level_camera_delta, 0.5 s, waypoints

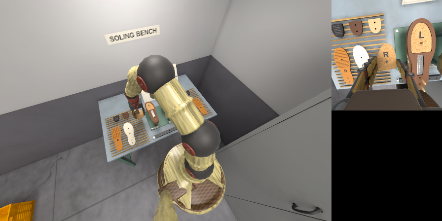R -216 806 462, -1 100 1, 94 1 34, 58. Base. Camera 956, 0 85 53, 100 0 0

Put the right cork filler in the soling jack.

R594463565500500499495 B500500500
